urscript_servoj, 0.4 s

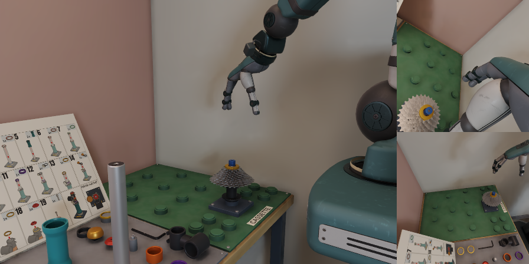R joints 20 -16 138 20 0, 418 -117 292, 0 0 -100, 94 -35 0, 96, tips 15 -12 123, 21 105 124, 4 106 125. Torso joints 646. Base. Camera 4 632 405, 58 -79 -20, -81 -59 -1
servoj([0.3562, -0.2760, 2.4160, 0.3536, -0.0008])
rq_move(0)
set_thumb([0.015, -0.012, 0.123])
set_index([0.021, 0.105, 0.124])
set_middle([0.004, 0.106, 0.125])
set_torso([0.646])
set_base([0.000, 0.000, 0.0000])

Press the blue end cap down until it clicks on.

halt
